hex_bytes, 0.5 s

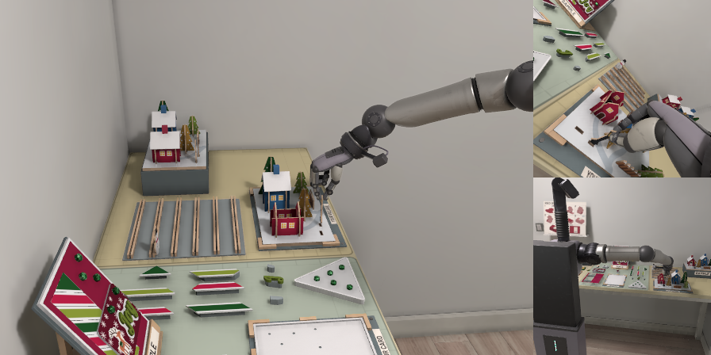R 130 529 1027, -6 100 0, -100 -6 1, 0, tips 13 34 104, 14 46 105, 5 37 57, -8 35 52. Base. Camera 614, 1 43 90, 100 -1 0

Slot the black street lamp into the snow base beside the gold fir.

7DF7F48497C77FE763FE8800800800800800800800800800800800800800800800
